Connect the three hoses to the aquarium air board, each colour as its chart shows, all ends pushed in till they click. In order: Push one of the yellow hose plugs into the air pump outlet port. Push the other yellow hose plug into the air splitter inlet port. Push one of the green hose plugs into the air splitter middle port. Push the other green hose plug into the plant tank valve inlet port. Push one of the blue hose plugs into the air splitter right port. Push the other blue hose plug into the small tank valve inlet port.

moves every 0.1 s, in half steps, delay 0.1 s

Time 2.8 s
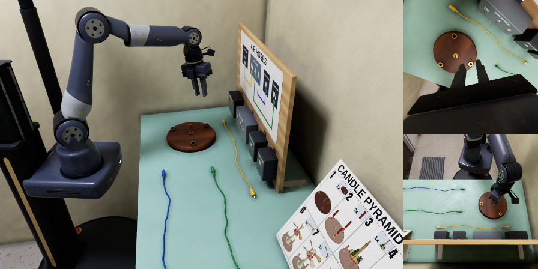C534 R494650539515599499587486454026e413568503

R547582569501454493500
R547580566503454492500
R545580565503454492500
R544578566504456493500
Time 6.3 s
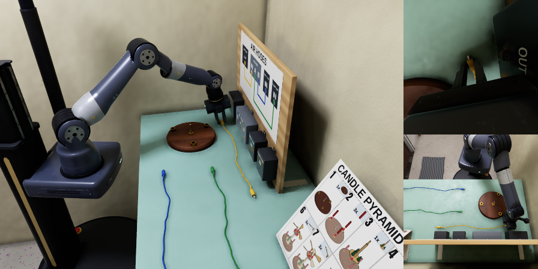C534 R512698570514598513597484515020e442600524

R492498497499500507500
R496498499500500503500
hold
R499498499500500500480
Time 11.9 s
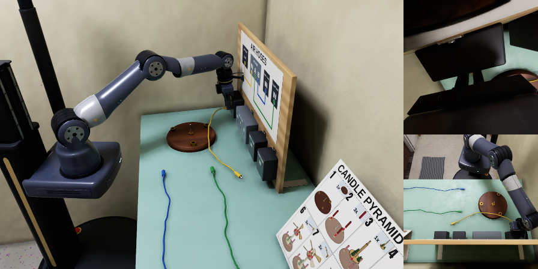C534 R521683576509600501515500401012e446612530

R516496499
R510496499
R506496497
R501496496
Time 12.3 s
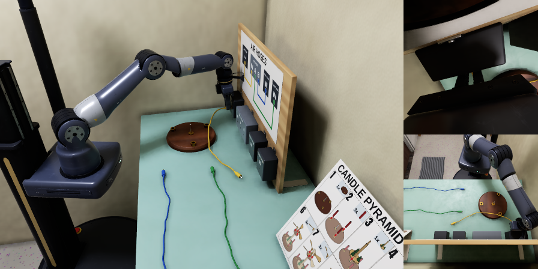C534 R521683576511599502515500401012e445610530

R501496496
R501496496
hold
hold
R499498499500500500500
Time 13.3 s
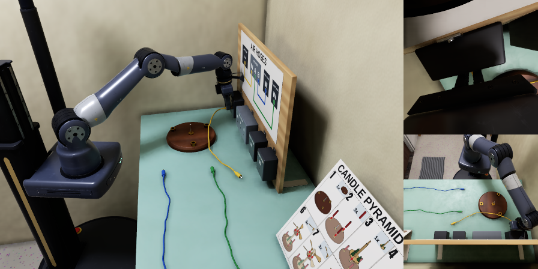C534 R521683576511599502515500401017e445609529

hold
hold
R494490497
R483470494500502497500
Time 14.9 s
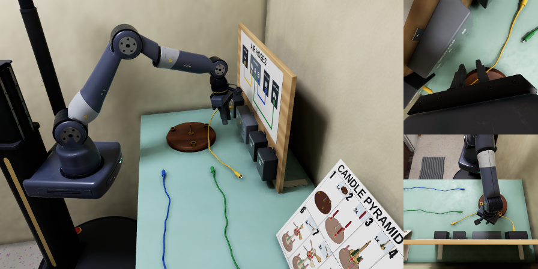C534 R517672520517598496454504411026e433580501

R507506391500534497500
R508508390500534497500
R505514393499532496500
R504522397499532496500
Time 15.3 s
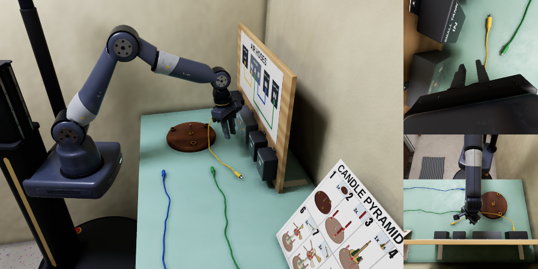C534 R519674496518598491433506426026e434580492

R504528405499532496500
R504534419500528497500
R503536438499522499500
R501534459499514499500
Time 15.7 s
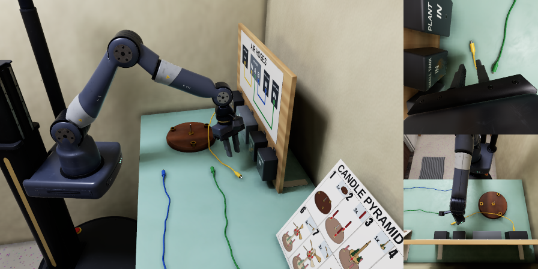C534 R521683478517598487418507443026e438583485

R500526477499508499500
R497514489499504499500
hold
hold
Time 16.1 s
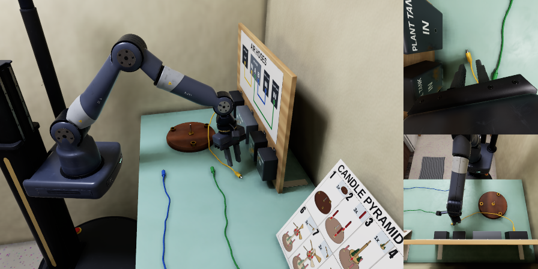C534 R521686475518597486417507445026e439584484

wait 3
R500498500
hold
hold
R504518496508500500494
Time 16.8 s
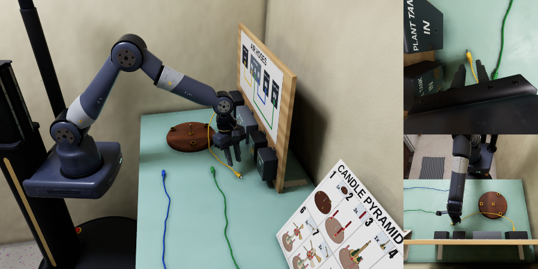C534 R521686476518597486417507445026e439584484

R511536491517500503500
R510542493517500503500
R506536497514500500500
R503526500508500500500
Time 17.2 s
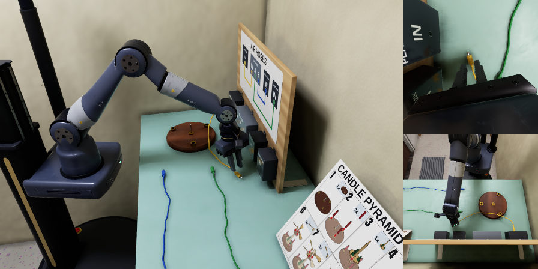C534 R523693475516599496417511446020e444589481

R501518499
R501512499
R499508499
R499506499
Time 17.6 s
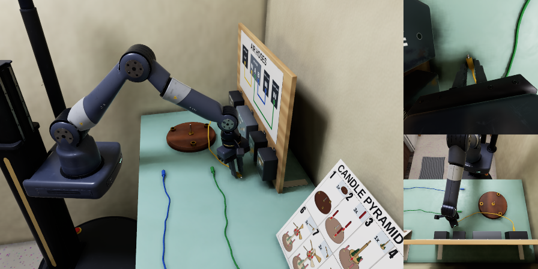C534 R524698475516599498417512446020e446591480

R499506499
hold
hold
R497498500500500500480
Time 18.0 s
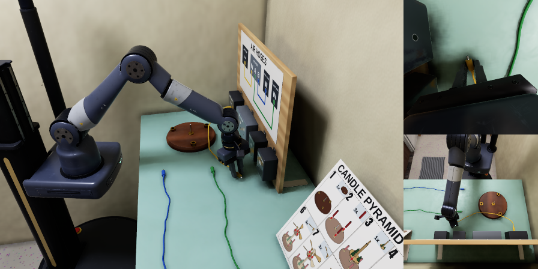C534 R524699474516599498417512446020e446592480

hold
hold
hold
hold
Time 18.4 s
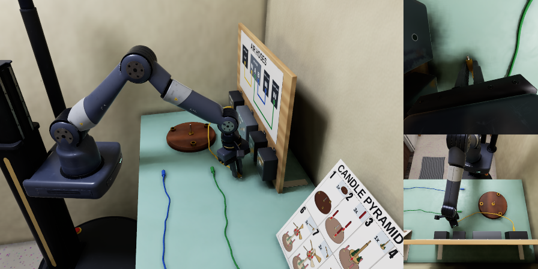C534 R524699474516599498417512446013e446592480

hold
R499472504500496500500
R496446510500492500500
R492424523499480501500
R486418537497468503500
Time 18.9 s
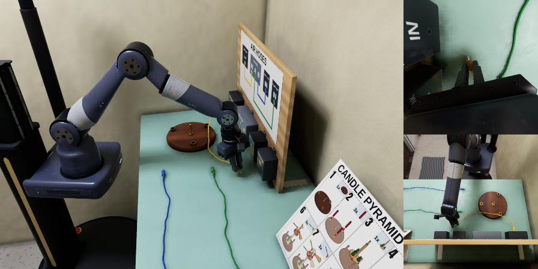C534 R523686478515599499423511437014e442587481

R480422559497460503500
R472436582497456503500
R466456596496456504500
R463472605497456503500
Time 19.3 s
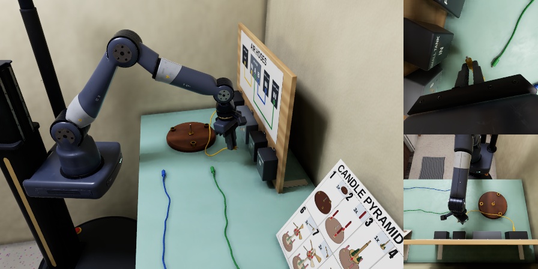C534 R518675494513599500444508417013e434580489

R465492606497456503500
R465502606496456501500
R466506608496456501500
R472508610496456501500
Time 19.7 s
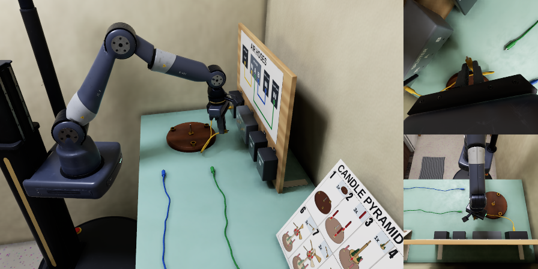C534 R509675521511599501479503402013e430578499

R487514606496456501500
R503518602497456500500
R526524579499462501500
R545526554499470501500
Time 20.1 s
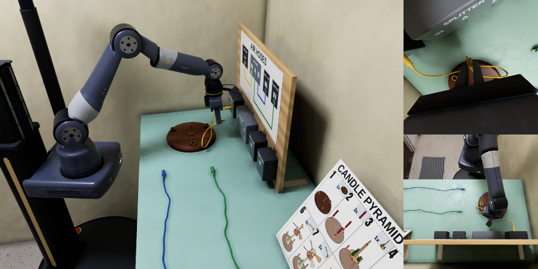C534 R511679539510599501507500400013e435584509

R550522527499484499500
R538514510500494497500
R521506501501498499500
hold
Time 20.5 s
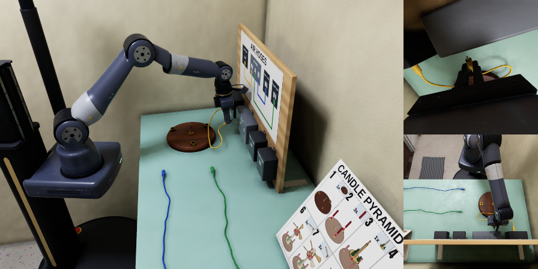C534 R519683544510599501516500401013e441592512

hold
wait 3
R497496497
hold
hold
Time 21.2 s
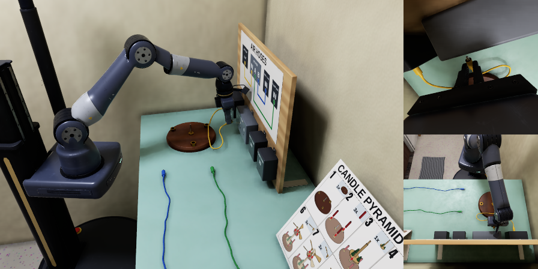C534 R519682544510599501515500401013e441592512

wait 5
R503500497
R508502497
R511502497
R511498500
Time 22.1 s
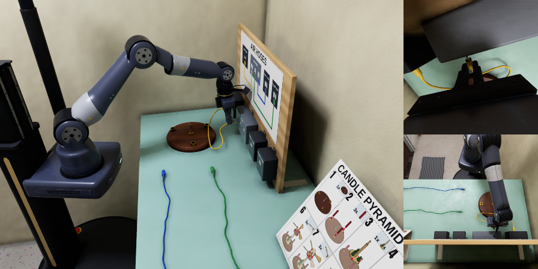C534 R521683543510599501515500401013e443594512

R510498499
R508498500
R508498500
R511498500
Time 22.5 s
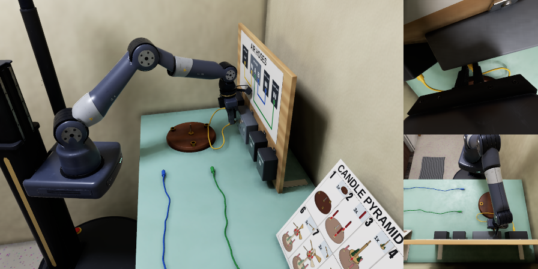C534 R523683544510600501515500401013e444596513

R516498501
R518496501
R521492501
R520492500
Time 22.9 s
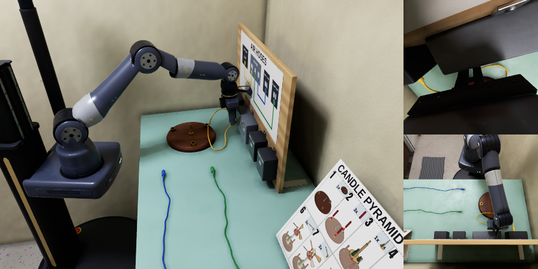C534 R525684544509600501515500401013e446598513

R517494500
R520492500
R520492500
hold
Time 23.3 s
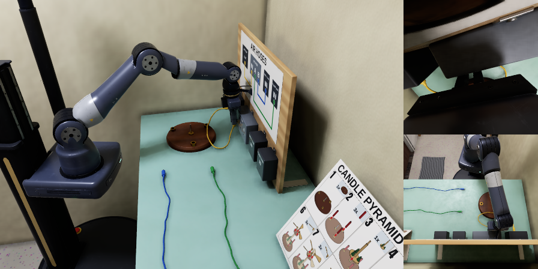C534 R525684544507600501515500401013e447600513

R513492499
R507492499
R501492496
R497492494
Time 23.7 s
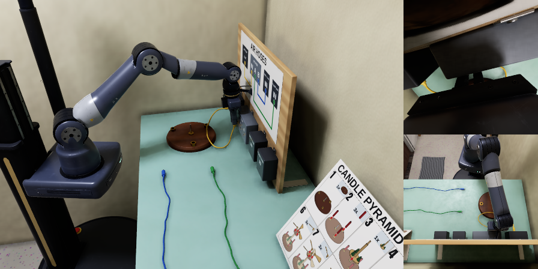C534 R525684544509600501515500401013e446598513

R497492494
R497494497
hold
hold
